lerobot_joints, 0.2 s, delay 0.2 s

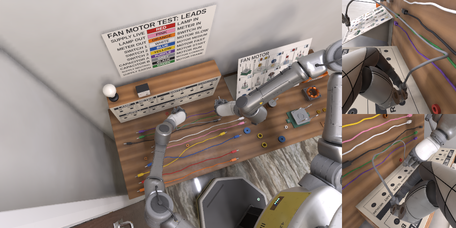R joints 122 69 -132 130 -139 47 -151, 560 -301 192, 50 -59 -63, 52 79 -32, 0, tips 17 39 134, 17 62 135, 7 49 67, -11 46 60. L joints 79 23 -102 64 -2 19 24, 732 -150 72, 63 -40 -67, 53 85 -1, 0, tips 17 -40 134, 17 -63 135, 7 -49 67, -11 -46 61. Torso joints 754. Base. Camera 480 174 1187, 22 -25 -94, -77 -64 -1
{"right_j1.pos": 122.3, "right_j2.pos": 68.8, "right_j3.pos": -132.1, "right_j4.pos": 129.9, "right_j5.pos": -139.1, "right_j6.pos": 47.3, "right_j7.pos": -151.3, "right_grip.pos": 0, "right_thumb_x.pos": 16.7, "right_thumb_y.pos": 39.1, "right_thumb_z.pos": 133.5, "right_index_x.pos": 17.1, "right_index_y.pos": 61.8, "right_index_z.pos": 135.5, "right_middle_x.pos": 7.0, "right_middle_y.pos": 49.2, "right_middle_z.pos": 67.4, "right_ring_x.pos": -10.7, "right_ring_y.pos": 46.3, "right_ring_z.pos": 59.7, "left_j1.pos": 79.1, "left_j2.pos": 23.3, "left_j3.pos": -102.3, "left_j4.pos": 64.0, "left_j5.pos": -1.5, "left_j6.pos": 18.9, "left_j7.pos": 24.1, "left_grip.pos": 0, "left_thumb_x.pos": 16.8, "left_thumb_y.pos": -40.0, "left_thumb_z.pos": 133.8, "left_index_x.pos": 17.1, "left_index_y.pos": -62.7, "left_index_z.pos": 134.9, "left_middle_x.pos": 6.9, "left_middle_y.pos": -49.1, "left_middle_z.pos": 67.4, "left_ring_x.pos": -10.7, "left_ring_y.pos": -46.0, "left_ring_z.pos": 60.6, "t1.pos": 753.5, "forward.pos": 0.0, "left.pos": 0.0, "turn_left.pos": 0.0}

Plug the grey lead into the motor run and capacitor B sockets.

{"right_j1.pos": 123.1, "right_j2.pos": 69.5, "right_j3.pos": -132.9, "right_j4.pos": 129.6, "right_j5.pos": -138.7, "right_j6.pos": 45.4, "right_j7.pos": -153.0, "right_grip.pos": 0, "right_thumb_x.pos": 17.7, "right_thumb_y.pos": 51.1, "right_thumb_z.pos": 129.5, "right_index_x.pos": 19.1, "right_index_y.pos": 48.8, "right_index_z.pos": 130.5, "right_middle_x.pos": 6.9, "right_middle_y.pos": 49.2, "right_middle_z.pos": 67.3, "right_ring_x.pos": -10.7, "right_ring_y.pos": 45.5, "right_ring_z.pos": 60.4, "left_j1.pos": 79.1, "left_j2.pos": 22.2, "left_j3.pos": -102.6, "left_j4.pos": 61.7, "left_j5.pos": -1.0, "left_j6.pos": 20.0, "left_j7.pos": 23.9, "left_grip.pos": 0, "left_thumb_x.pos": 16.8, "left_thumb_y.pos": -51.0, "left_thumb_z.pos": 129.8, "left_index_x.pos": 19.1, "left_index_y.pos": -50.7, "left_index_z.pos": 130.9, "left_middle_x.pos": 6.9, "left_middle_y.pos": -49.1, "left_middle_z.pos": 67.4, "left_ring_x.pos": -10.7, "left_ring_y.pos": -47.0, "left_ring_z.pos": 59.6, "t1.pos": 753.5, "forward.pos": 0.0, "left.pos": 0.0, "turn_left.pos": 0.0}
